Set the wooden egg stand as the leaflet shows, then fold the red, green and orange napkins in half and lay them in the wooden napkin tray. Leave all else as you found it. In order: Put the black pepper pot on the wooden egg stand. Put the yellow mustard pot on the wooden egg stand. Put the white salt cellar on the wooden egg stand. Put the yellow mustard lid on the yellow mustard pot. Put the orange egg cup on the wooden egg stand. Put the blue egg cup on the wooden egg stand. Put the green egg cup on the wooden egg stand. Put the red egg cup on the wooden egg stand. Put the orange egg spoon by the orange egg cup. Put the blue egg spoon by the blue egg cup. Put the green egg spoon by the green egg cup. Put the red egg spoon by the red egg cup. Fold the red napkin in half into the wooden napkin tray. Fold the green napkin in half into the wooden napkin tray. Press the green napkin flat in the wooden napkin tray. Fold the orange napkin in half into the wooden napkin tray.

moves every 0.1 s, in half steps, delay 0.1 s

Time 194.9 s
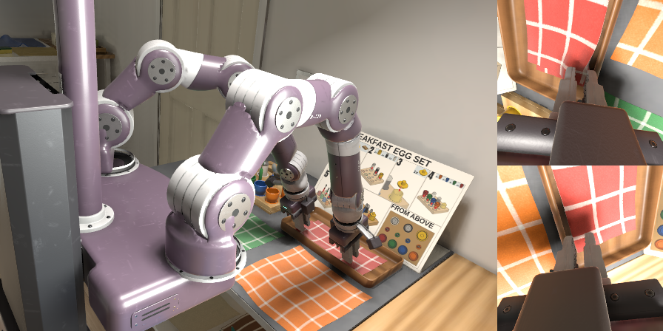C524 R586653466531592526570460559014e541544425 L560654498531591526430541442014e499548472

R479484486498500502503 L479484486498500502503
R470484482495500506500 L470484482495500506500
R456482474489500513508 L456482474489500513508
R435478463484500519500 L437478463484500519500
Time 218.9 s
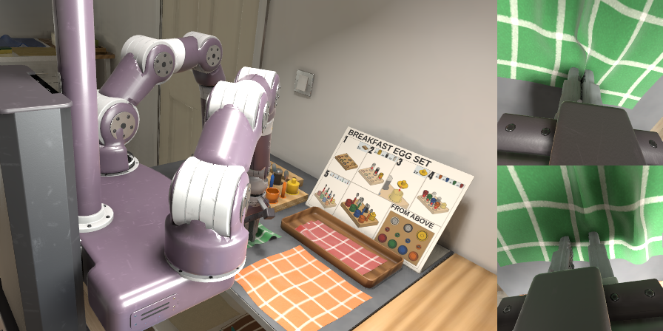C524 R518665489500600500577500564023e511549453 L489665525499600499423498436007e477542509

hold
R493504491498500502494
R491504491
R491504489498500500495
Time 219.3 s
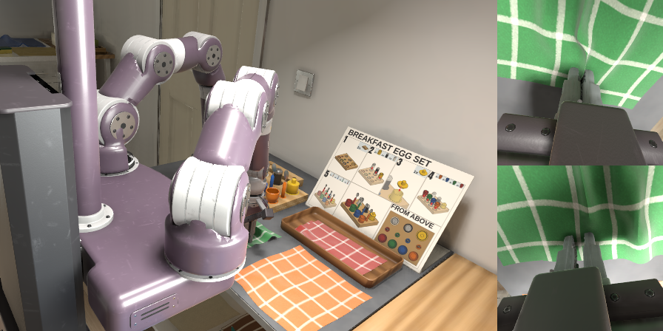C524 R517665489500600500577500564013e510549453 L489665525499600499423498436007e477542509

R491504489
R491504489498500502495
R491504489
R493504491
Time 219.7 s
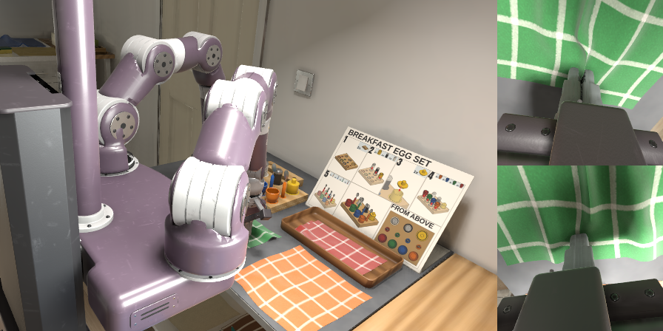C524 R516665488500600500577500564000e510548453 L489665525499600499423498436007e477542509

hold
hold
hold
R497498492500500500500
R497490492
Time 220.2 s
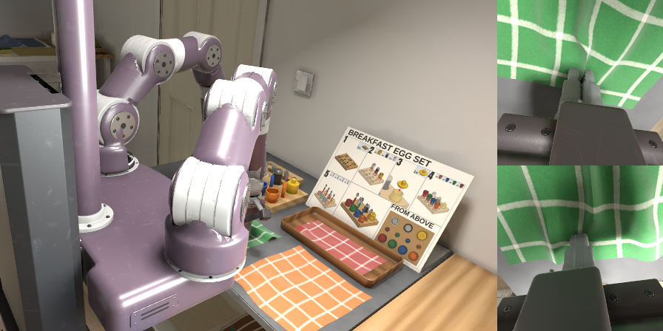C524 R515665487500600500577500564000e509548453 L489665525499600499423498436007e477542509

R498482498
R500482500500500500530
R500486500
R500490498500500500540
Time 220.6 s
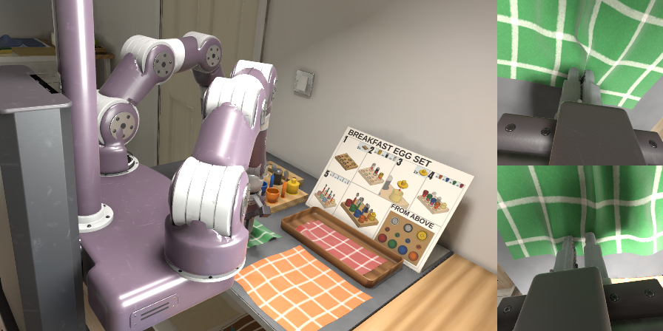C524 R515662487500600500577500564029e509546452 L489665525499600499423498436007e477542509

R500494498500500500530
hold
hold
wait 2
R500502498
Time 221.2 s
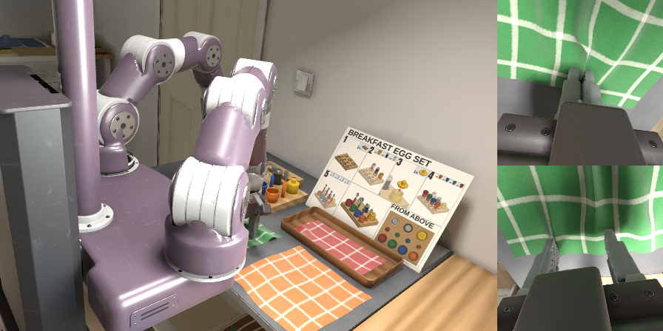C524 R515661487500600500577500564060e509545452 L489665525499600499423498436007e477542509

R500504498
R500506498
R500508498
R500506498
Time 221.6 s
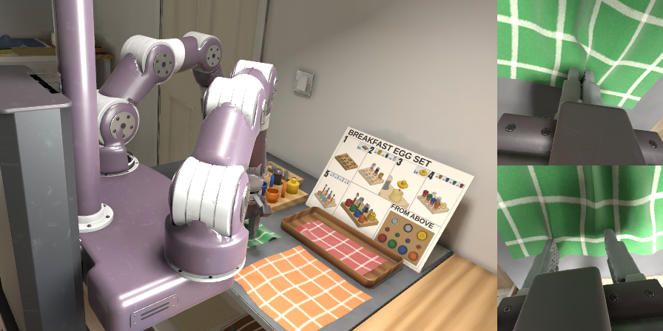C524 R515662487500600500577500564060e509546452 L489665525499600499423498436007e477542509

hold
R498500498
hold
hold
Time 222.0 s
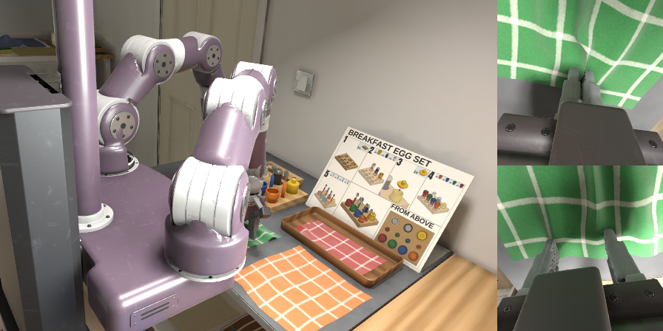C524 R515663487500600499577500564060e509547452 L489665525499600499423498436007e477542509

hold
R504500500
R506502503
R504504502
R502504500
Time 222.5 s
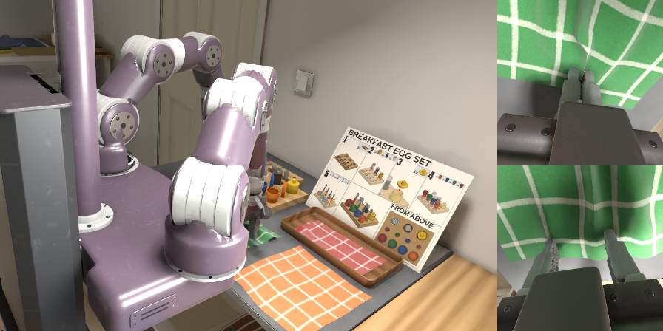C524 R516664488500600499577500564060e509547453 L489665525499600499423498436007e477542509

R500504498
R500504498
R498504498
R500504498
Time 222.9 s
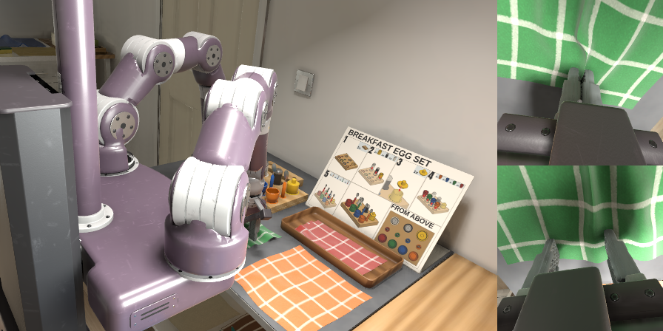C524 R516665488500600500577500564060e510548453 L489665525499600499423498436007e477542509

R500506498
R498504498500500502492
hold
hold
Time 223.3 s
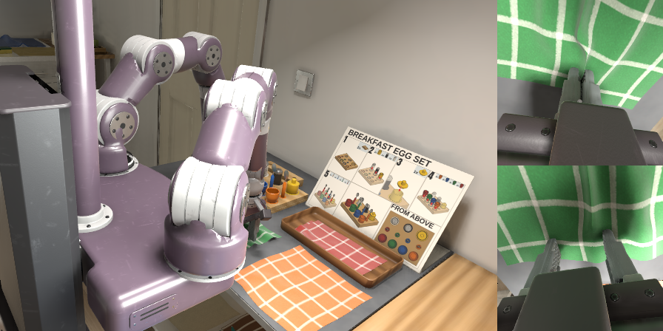C524 R516665488500600500577500564052e510548453 L489665525499600499423499436007e477542509

hold
R498504496498500500493
hold
R497504494498498502492
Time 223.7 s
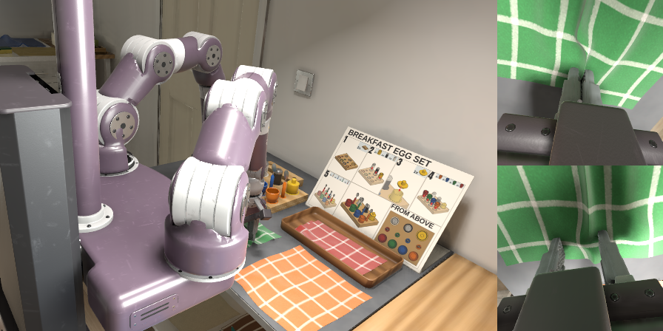C524 R516665488501600500577500564045e510549453 L489665525499600499423498436007e477542509

hold
R497504494500500502491
hold
R497504494498500500492
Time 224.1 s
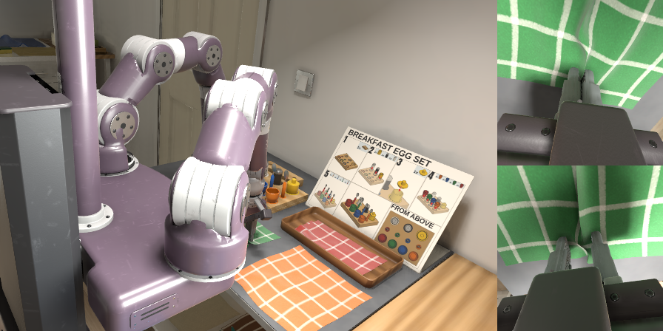C524 R516665488500600501577500564030e510548453 L489665525499600499423498436007e477542509

hold
R497504494498500502491
hold
R497504494500500500494
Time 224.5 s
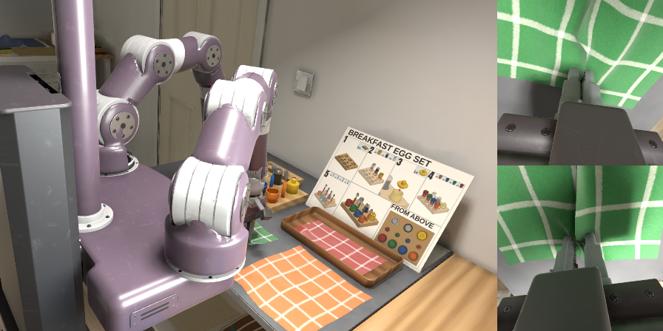C524 R516665488500600500577500564015e510549453 L489665525499600499423498436007e477542509

hold
R497504494498500500495
R497504494498500500495
hold
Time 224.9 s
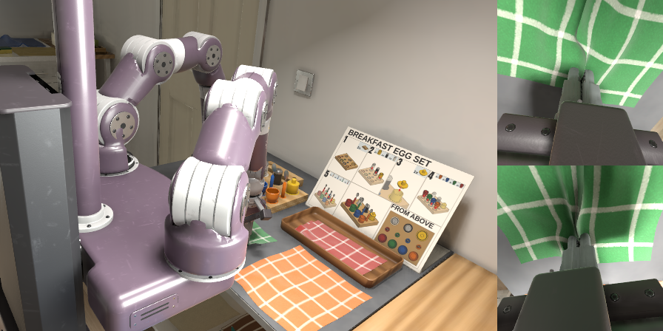C524 R516665488500600500577500564003e510548453 L489665525499600499423498436007e477542509

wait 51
L496500496500500500500
R500502496498502502500 L498498496502500500500
R500498496 L498496498
R500492496500500500500 L498490498
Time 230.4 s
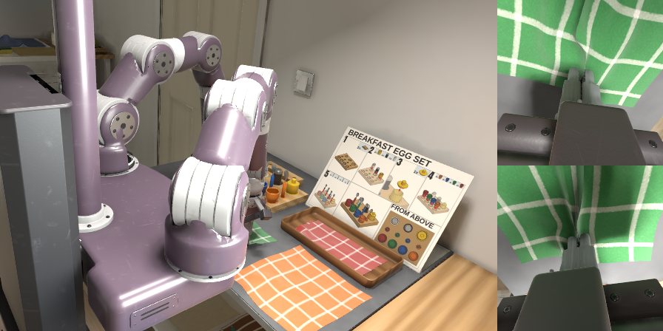C524 R516665488500600500577500564003e510549453 L489665524499600500423499436006e477542508

R500484498 L498484496500500500495
R500478498 L500476496
R502468500 L500466498
R504458500 L500458498
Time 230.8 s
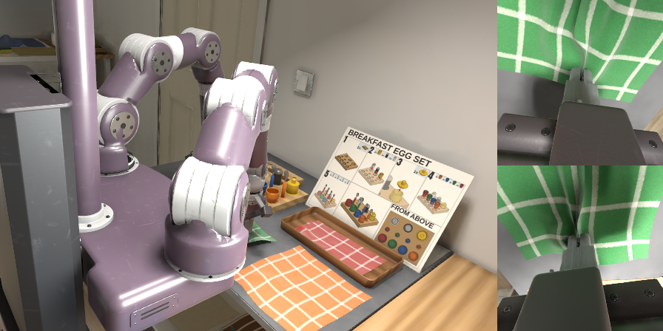C524 R516662488500600500577501564003e510546452 L489662524499600500423499436002e476539507

R502448500 L498450496
R502444502 L498444496
R502442502 L498440496
R504442502 L498440496
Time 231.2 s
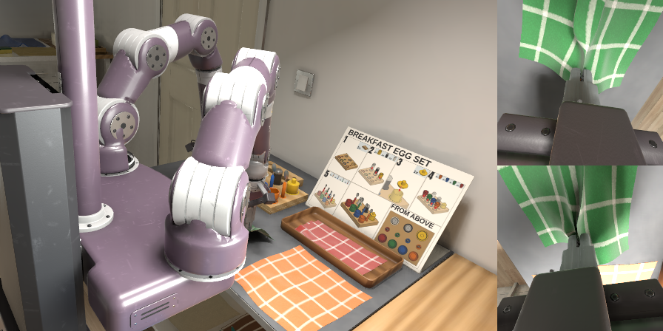C524 R517652488500600500577500564003e509538449 L488652524499600500423500436002e473531504

R504442502 L498442496
R504442500 L498444496
R502444500 L500446498
R500448500 L500448500
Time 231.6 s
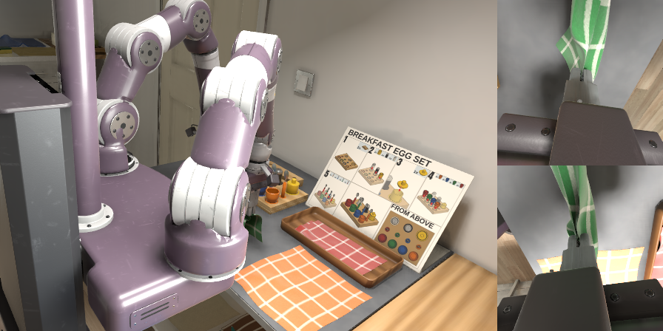C524 R518639489500600500577500564003e509530445 L488640523499600500423499436002e468521498

R500456498 L500454498
R500462498 L500462498
R500472498 L500472498
R500480500 L502480498
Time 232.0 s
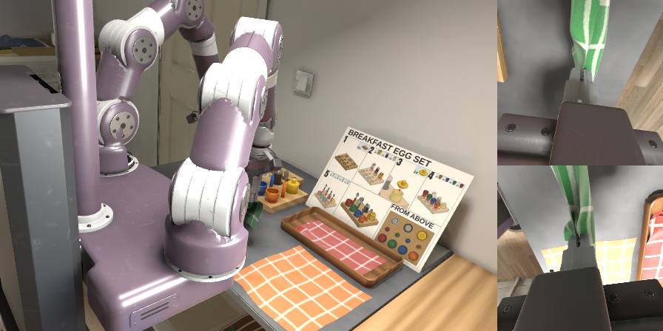C524 R518630489500600500577500564003e508524441 L488630523499600500423499436002e465515494

R500490498
L500496498
hold
hold
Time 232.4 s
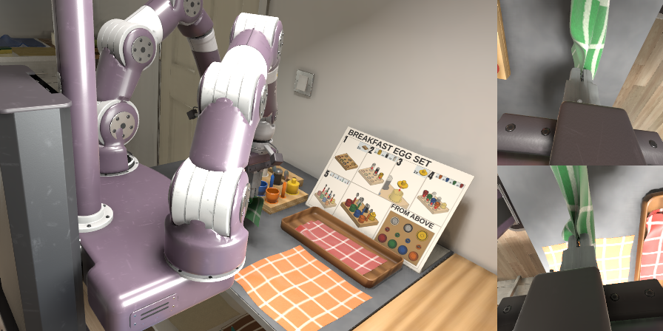C524 R518627489500600500577500564003e508523440 L488628524499600500423499436002e464514493

hold
hold
hold
R500500496
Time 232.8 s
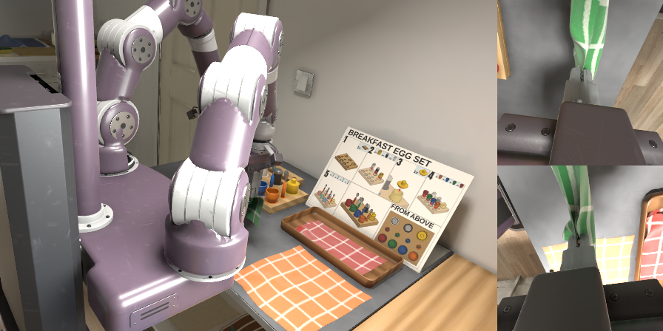C524 R518627489500600500577500564003e508523440 L488628524499600500423499436002e464514493

hold
hold
hold
hold
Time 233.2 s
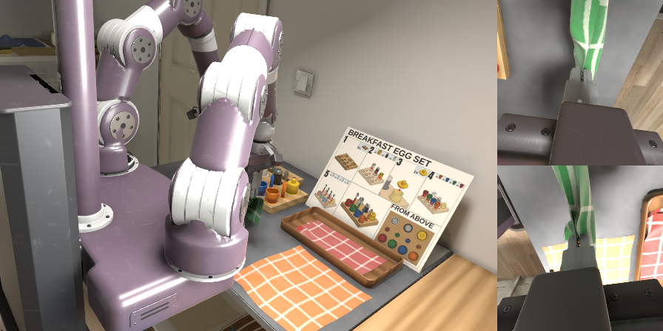C524 R518627489500600500577500564003e508523440 L488628524499600500423499436002e464514493

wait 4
L502498496
R509498487 L509496487
R520496476 L520494476
R535492461 L535492463502500498500
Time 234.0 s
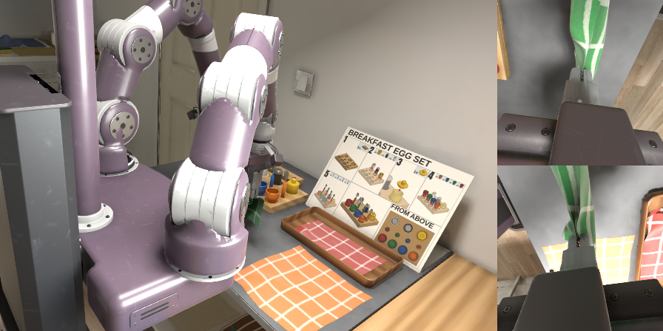C524 R518627488500600500577500564003e508523440 L489627523499600500423499436002e464513492

R546490450502500498500 L546492450
R550488446 L551492443
R549490444 L552490445500500498500
R549490444500500498500 L552490445
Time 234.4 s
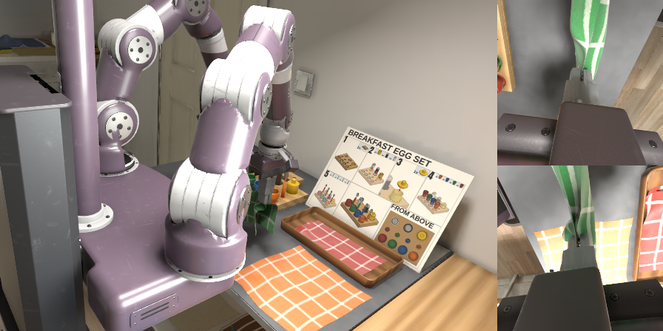C524 R527626479500600501577499564003e512519434 L498626514499600501423500436002e469512486

R550490446 L552492445500500496500
R552490445502500498500 L554492445
R552492447 L554492447502500498500
R554494451502500496500 L556494449502500498500
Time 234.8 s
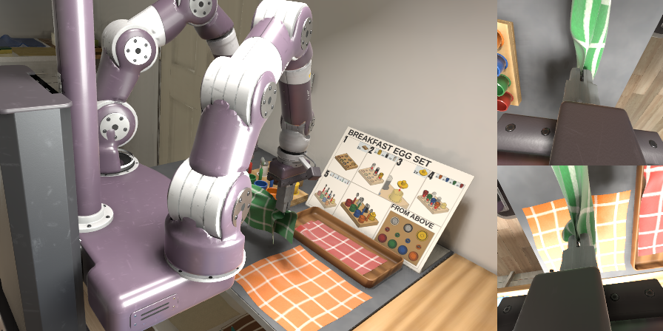C524 R538624468501600502577498564003e518515426 L509625502501600501423502436002e473512480

R558494453 L558496453502500496500
R561494459502500496500 L561496457501500494500
R563496461501500494500 L563496461501500494500
R563498463503500494500 L565498462501500494500
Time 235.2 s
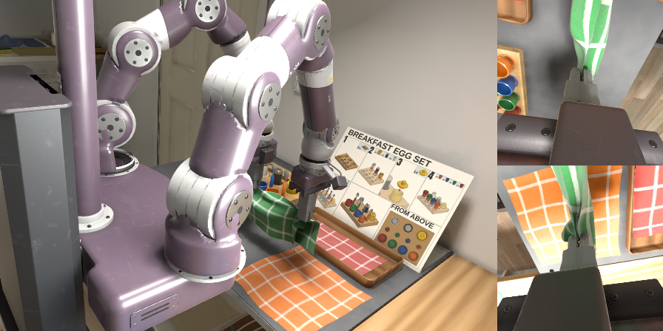C524 R551623458503600503577496564003e523513420 L521624493503600504423505436002e479514474

R565498466503502494500 L567498464503502494500
R568498478503502494500 L570498476505502494500
R572498494505500492500 L572498494505500492500
R570498516507500487500 L570500516507500487500
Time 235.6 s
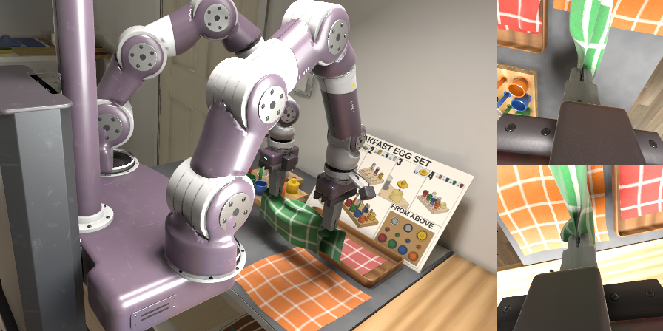C524 R565623451506600506577491563003e529514416 L536623486506600507423509437002e486517469

R567498534509500485500 L565498533509500485500
R562498545511500485500 L560498545511500485500
R560498549511500485500 L558500549511500487500
R561498551511500485500 L561500551513500485500
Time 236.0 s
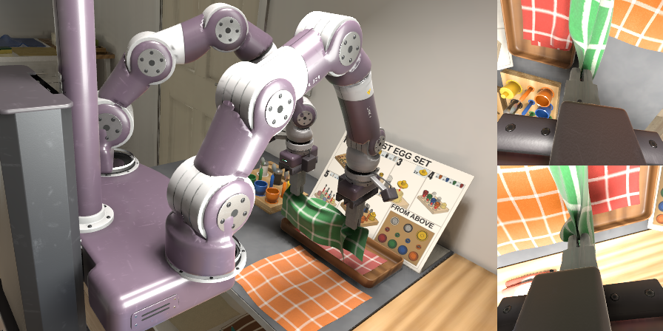C524 R580623457515598512576481563003e535518417 L551623491515598512424519438002e491523471

R561500551513500485500 L561500551513500483500
R559500551515500483500 L559500551513500483500
R559500551515500483500 L559500553515500483500
R559500551513500483500 L557500551515500483500
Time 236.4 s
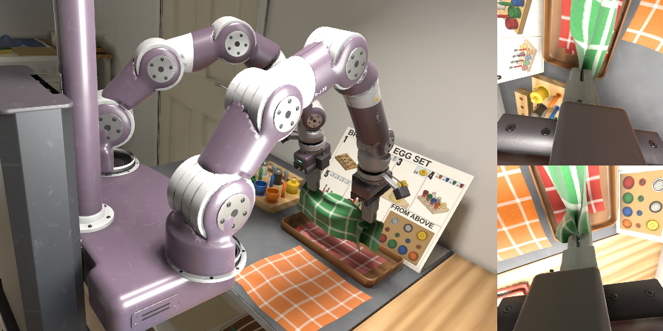C524 R593623468525595521573468561003e540524421 L564624502525595520427532440002e496529474

R561500551513500483500 L559500551513500483500
R559500551515500483500 L559500551513500483500
R559500551515500483500 L559500553515500485500
R558502549513500485500 L557502551515500485500
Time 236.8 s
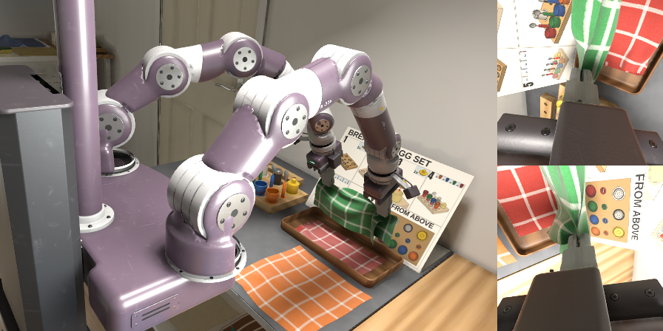C524 R606624478535589529568455557003e544532425 L577624513535589528431545443002e500537477

R554510548513500485500 L552510548513500485500
R537524533509502489500 L537524535509500487500
R518534519 L518536521
R503532508 L505532508
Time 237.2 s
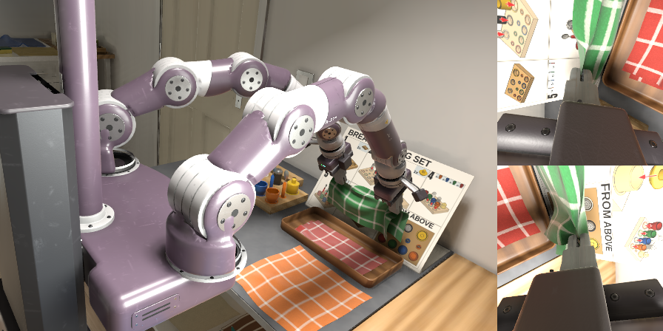C524 R617627488543583535564445553003e549542429 L588627522543583535435555447002e505548480

R498522502502500498500 L498522502
R496510500 L496512500
hold
R498498500
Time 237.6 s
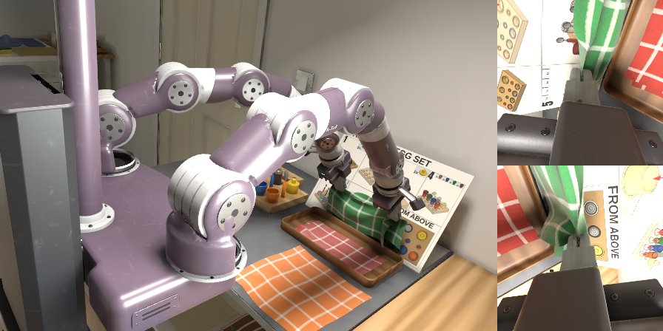C524 R618632489544583536564444552003e550546430 L589633523544583536436556448002e506553481

hold
hold
L496498498
R496498500
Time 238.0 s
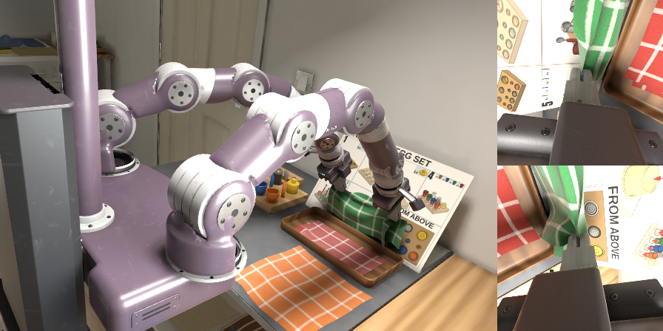C524 R618632489544583536564444552003e550546430 L589633523544583536436556448002e506553481

R496496502
hold
hold
R496498498
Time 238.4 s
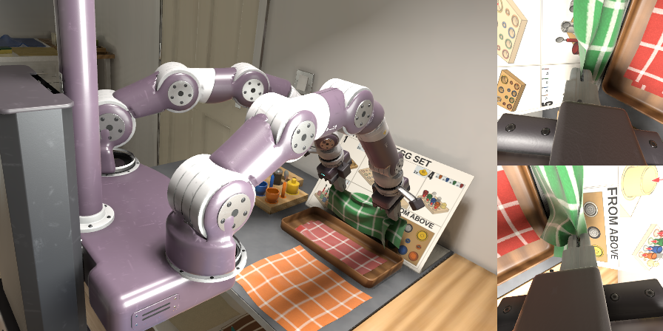C524 R618632489544582536564443552003e550546430 L589633523544583536436556448002e506553481

hold
hold
hold
hold
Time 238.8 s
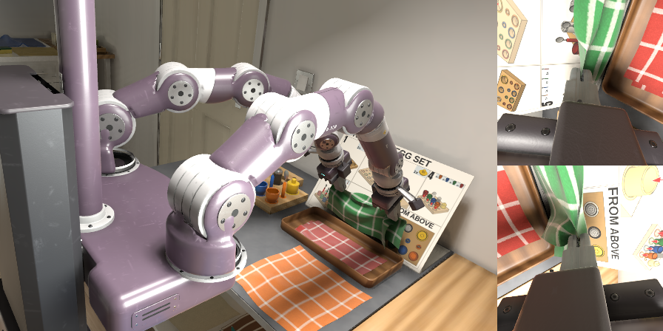C524 R618632489544583536564444552003e550546430 L589633523544583536436556448002e506553481

hold
R502494504 L502496502
R507492507 L507492507
R513490511 L511490513
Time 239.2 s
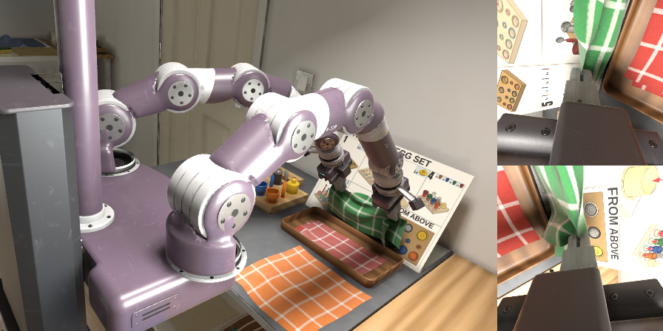C524 R618632489544582536564443552003e550546430 L589633523544583536436556448002e506554481

R517490515 L515490517
R519496516 L519496516
R517506517 L519504514
R511514509 L511516509
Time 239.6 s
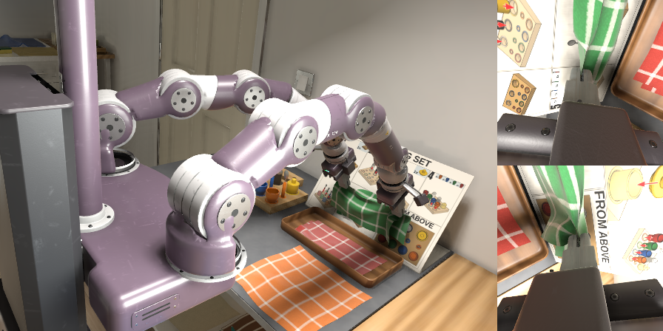C524 R622631492543583536564444552003e551550431 L593631527543583536436556448002e507559483

R500522502 L500524504
R492524495 L492524497
R485520489 L485520489
R479510484 L478510482
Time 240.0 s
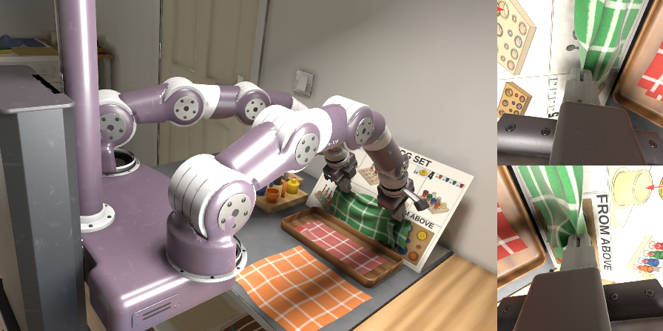C524 R623635494544583536564444552003e553555432 L595636528543583536436556448002e508565484

R474502480 L472502478
R474498478 L472498478
R472498478 L472498478
R474500480 L472500480
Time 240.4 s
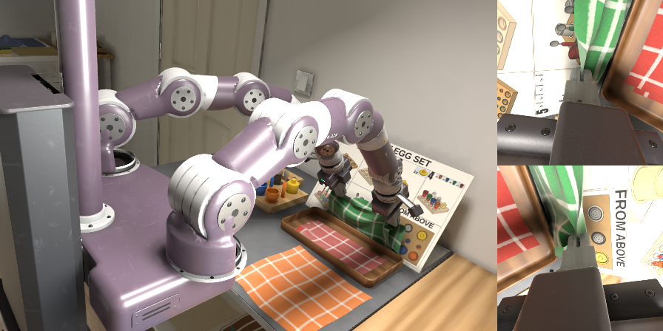C524 R619637490544582536564443552003e551550431 L590638524544582536436557448002e507558482

R474502482 L472504480
R474506480 L474506480
R474506480 L474506480
R474508482 L474508480
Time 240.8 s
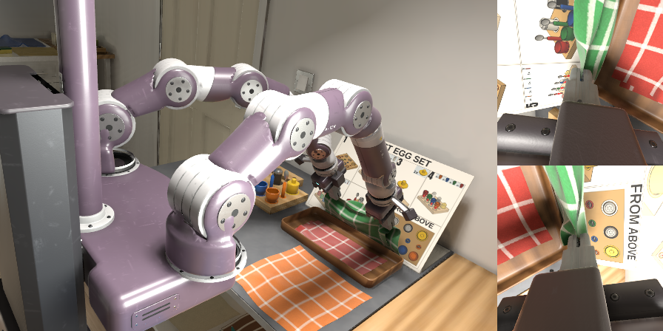C524 R614638485544582536564443552003e549546430 L585639520544582536436557448002e505553480

R474512482 L474512480
R476514482 L476514482
R477514484498500502500 L476516482498500502500
R477516484 L476518482
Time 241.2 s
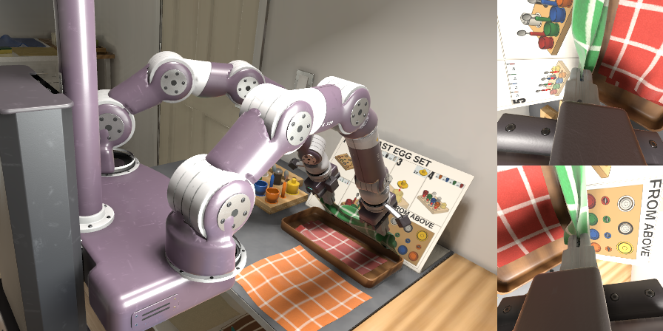C524 R609641482544582536564443552003e547545428 L580642516544582536436557448002e503551478

R477518484 L479518484498500502500
R479520486498500502500 L479520486498500502500
R479522486496500502500 L481520486498500502500
R481522488496500502500 L483524485496500502500
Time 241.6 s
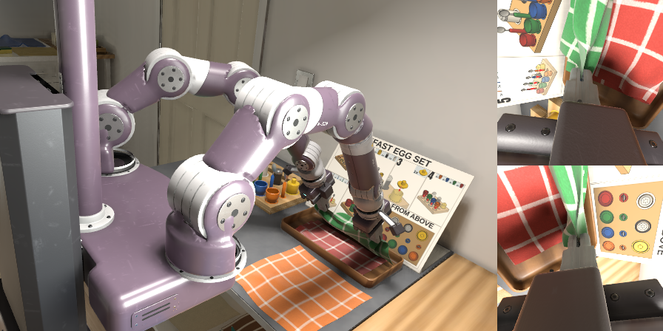C524 R605645478542583535565445553003e545547426 L576646513542584535435555447002e502552477

R481522488496500504500 L481524486496500504500
R483524487496500504500 L481524488496500504500
R483526487496500504500 L483526487496500504500
R481524488497500506500 L483524485497500506500
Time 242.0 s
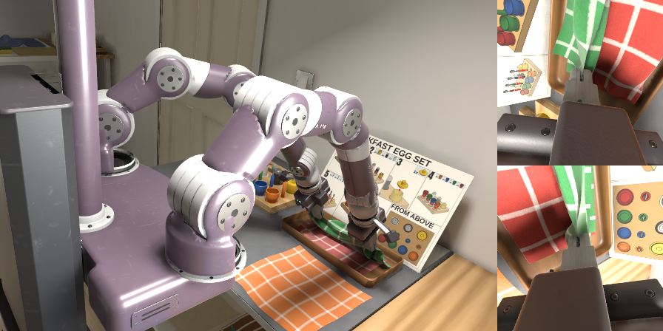C524 R602651476540586533566448555003e544550426 L573651510540585533434552446002e502554476

R479522486495500506500 L481520486495500506500
R476518482493500509500 L477518484493500509500
R474512480493500509500 L472514480491500509500
R476508482493500509500 L474508480493500509500
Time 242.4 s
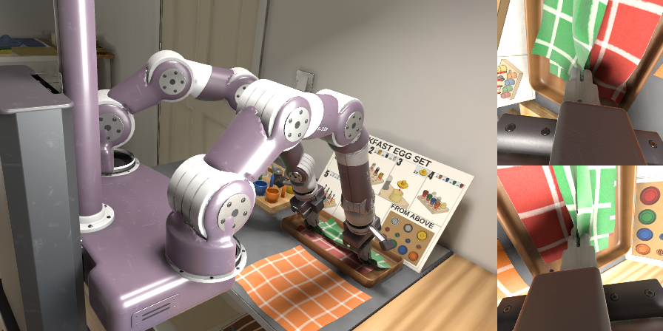C524 R598656473535589529568454557003e546550427 L569657507535589530431546444002e503555476

R479506484493500509500 L479506484495500508500
R483504487 L483504487495500506500
R487500491496500504500 L487502491
hold
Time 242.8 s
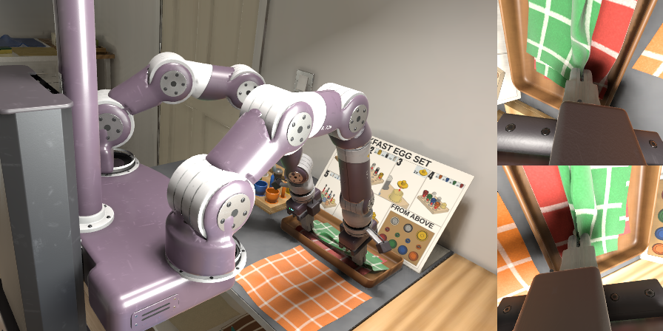C524 R594658469530592525571460558003e548548429 L565659503530592525429539442002e504553476

hold
hold
R498498500
hold
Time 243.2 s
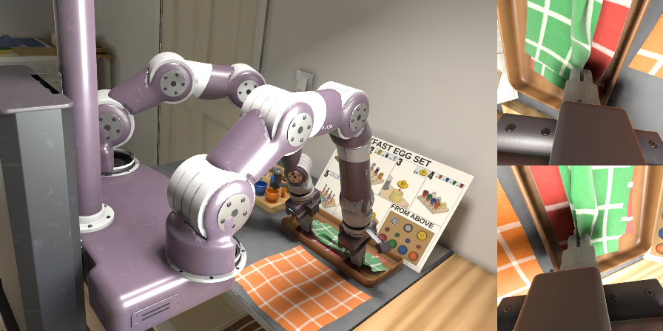C524 R593658469529592524571462559003e548547429 L564659503530592525429539442002e504553476

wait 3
L496498500
L494498501
hold
hold
